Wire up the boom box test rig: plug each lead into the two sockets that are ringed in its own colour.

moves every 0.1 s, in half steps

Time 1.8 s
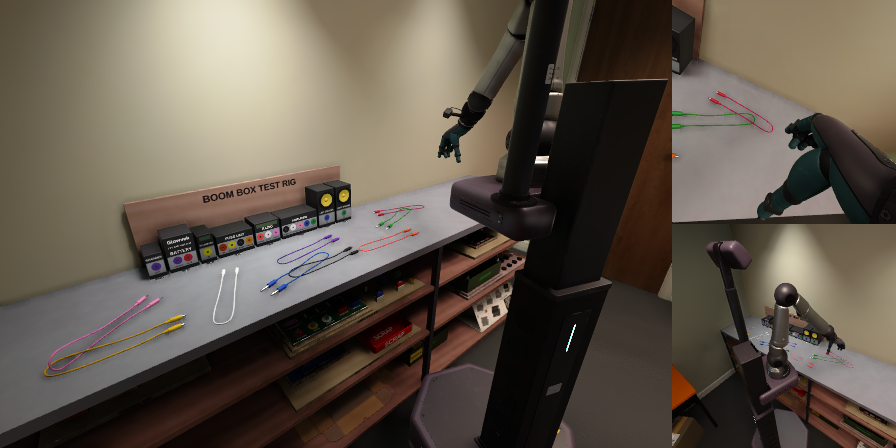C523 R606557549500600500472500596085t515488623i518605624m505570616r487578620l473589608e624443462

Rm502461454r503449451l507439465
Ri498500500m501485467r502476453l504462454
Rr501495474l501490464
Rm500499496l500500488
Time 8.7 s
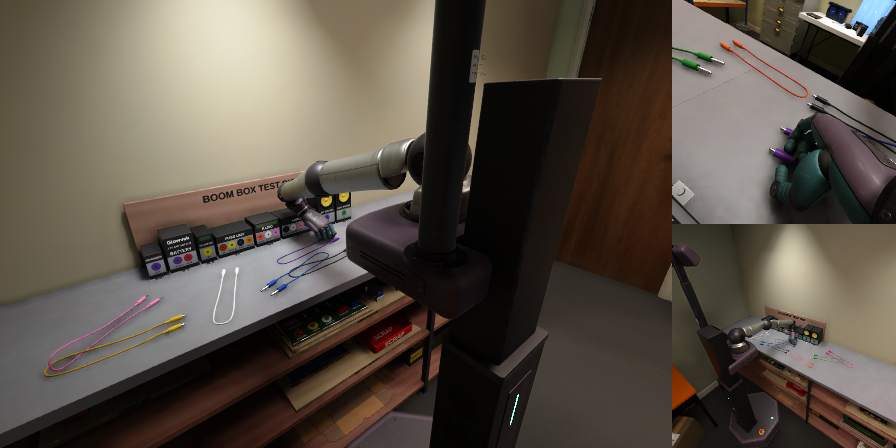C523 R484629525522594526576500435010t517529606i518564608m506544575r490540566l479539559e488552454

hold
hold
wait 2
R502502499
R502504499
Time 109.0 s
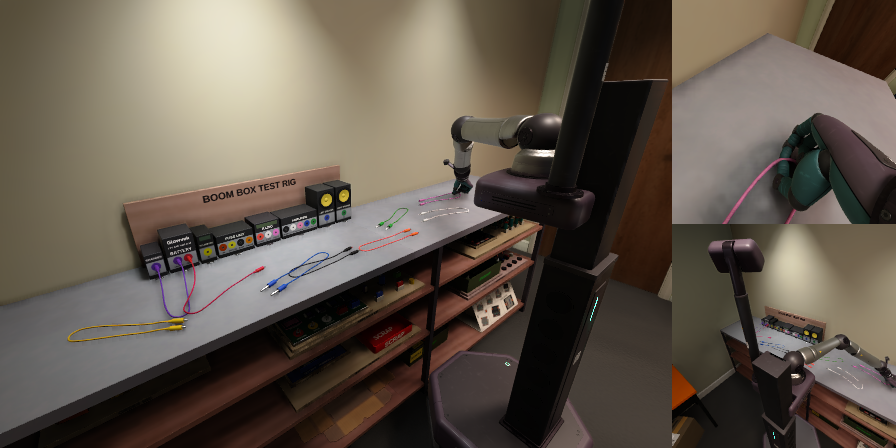C523 R658628650480594528581500559000t518536606i520549607m506545563r490543556l478541551e619532549

hold
hold
hold
hold
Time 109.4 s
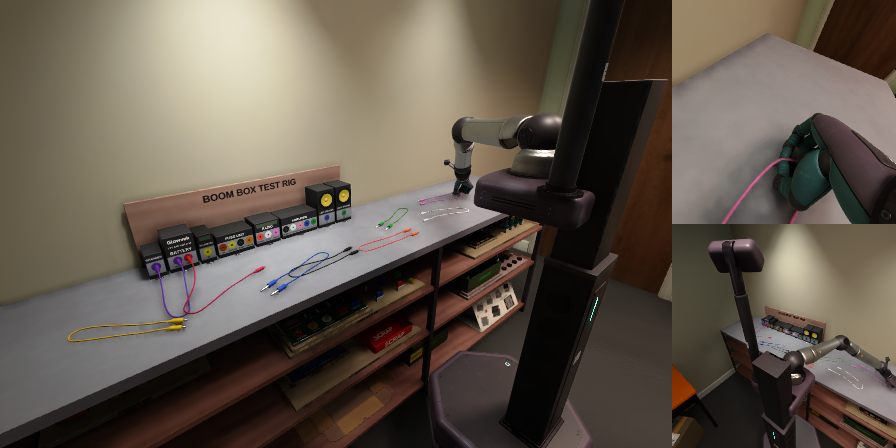C523 R658628651480594528581500558000t518536606i520549607m506545563r490543556l478541551e619532549

R499498498
R497498497
hold
hold
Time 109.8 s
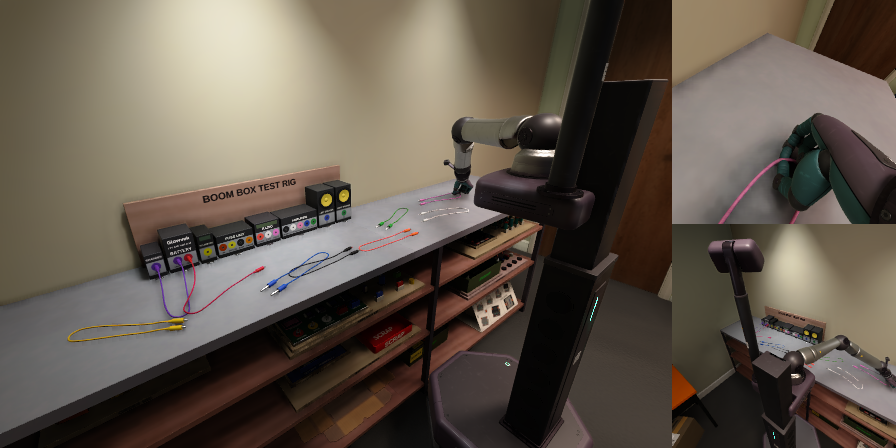C523 R658628651480594528581500558000t518536606i520549607m506545563r490543556l478541551e619532549

hold
Rt501511494
Rt501506497i501496496m500499503r500499502l500499501
Rt500496501i499510500m500499506r500498506l501498505
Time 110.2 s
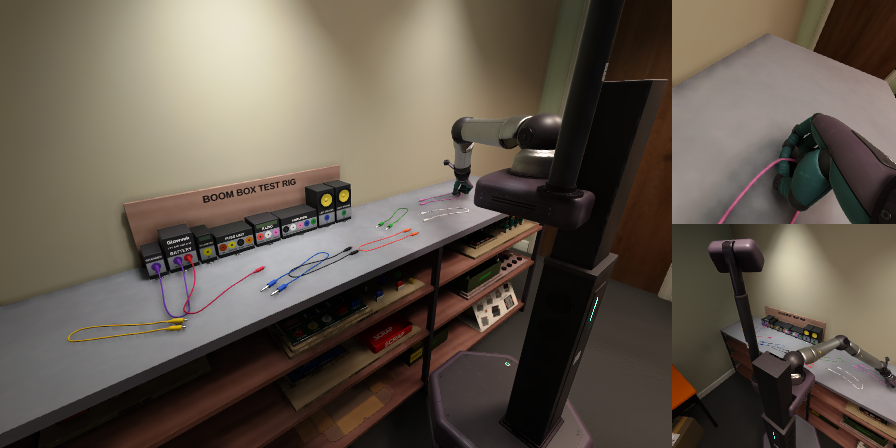C523 R658628651480594528581500558000t518536606i520550607m506544564r490542557l478541551e619532549

Rt499489500i497519500m500499510r500497507l501497506
Rt500487501i497520501m500500509r500499507l501499506
Ri497512501l500500504
Rt500497500i499504500r500501503
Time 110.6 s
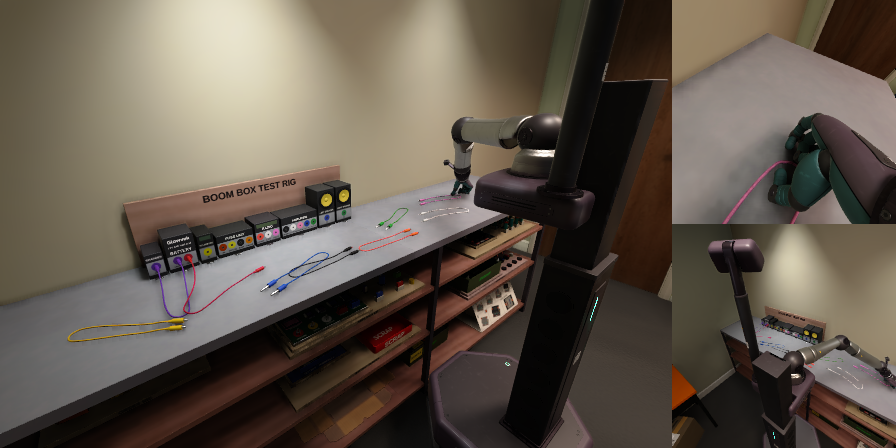C523 R658628651480594528581500558018t517524606i517570608m506544574r490540565l478539559e619532549

Rr500500502l500500502
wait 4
R501496496
R501490496
R499480496
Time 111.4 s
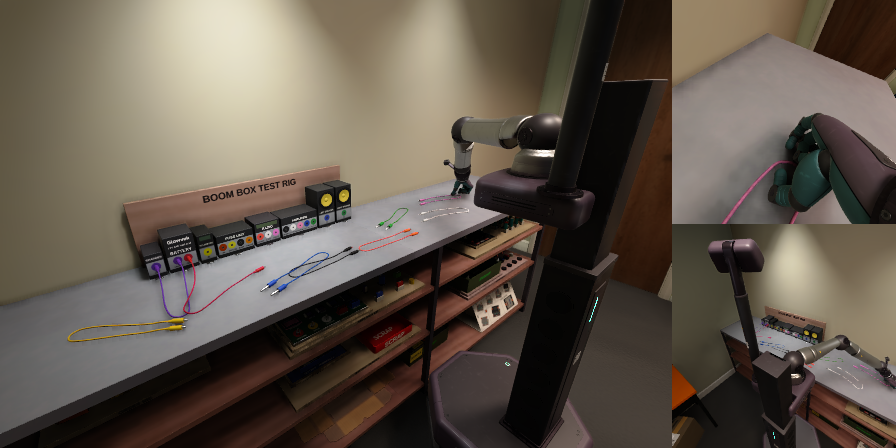C523 R658628650480594528581500558017t517525606i517570607m506544574r490540566l478539560e619532549

R499460498
R498438499
R501414498
R501408498
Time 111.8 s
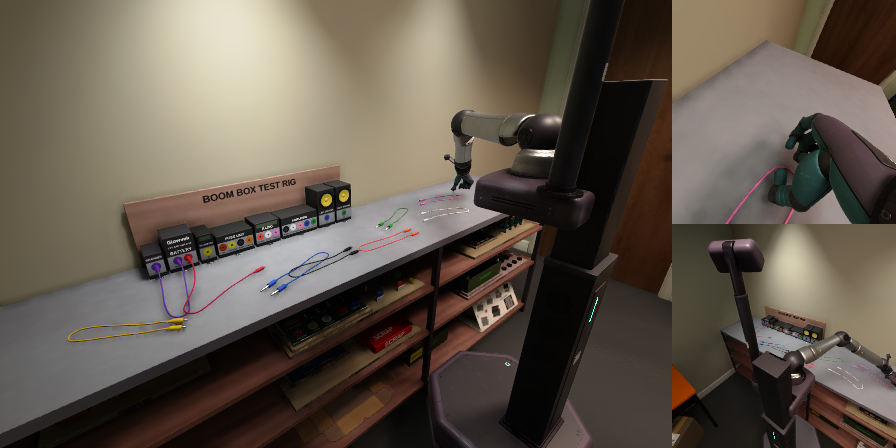C523 R658619651480594528581500559017t517525606i517570607m506544574r490540566l478539560e618524549

R501428496
hold
hold
hold
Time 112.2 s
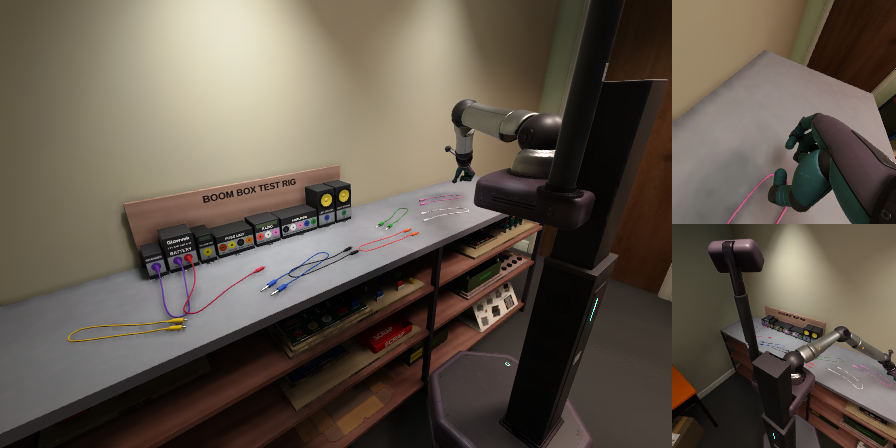C523 R658611650480594528581500558017t517525606i517570607m506544574r490540566l478539560e617517548

hold
R501472498
R501450498
R501450498
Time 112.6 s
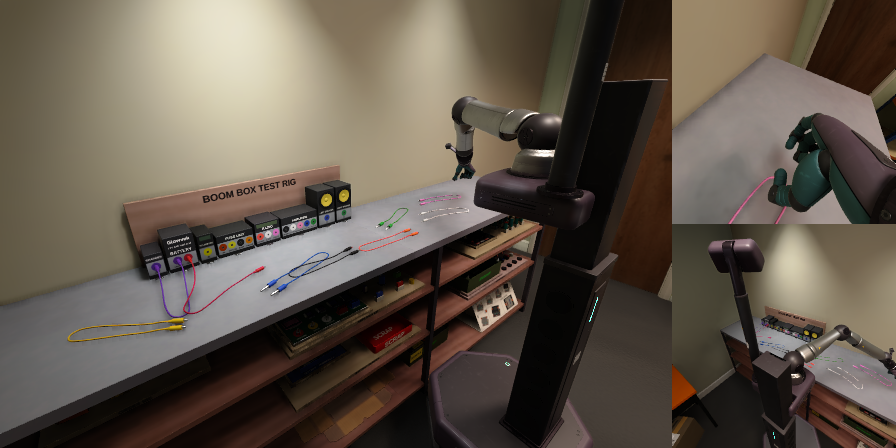C523 R658606651480594528581500558017t517525606i517570607m506544574r490540566l478539560e617515548

hold
hold
hold
hold
B500504500
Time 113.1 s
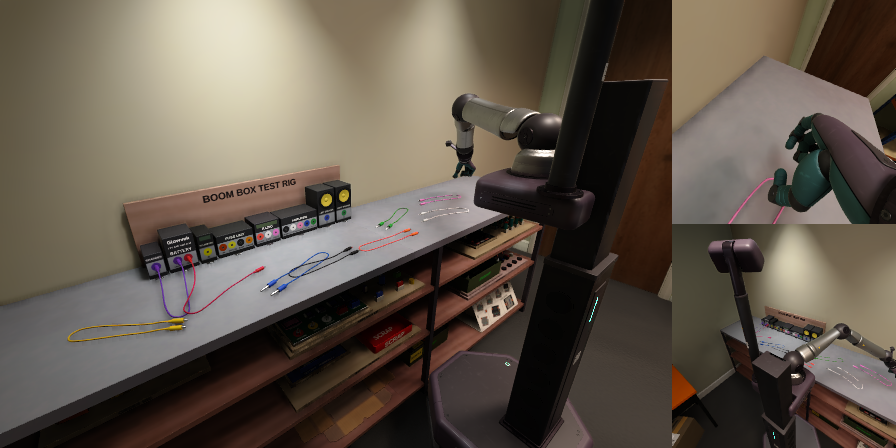C523 R658604650480594528581500558017t517525606i517570607m506544574r490540566l478539560e617512547

B500510500
B500519500
B500526500
B501533499
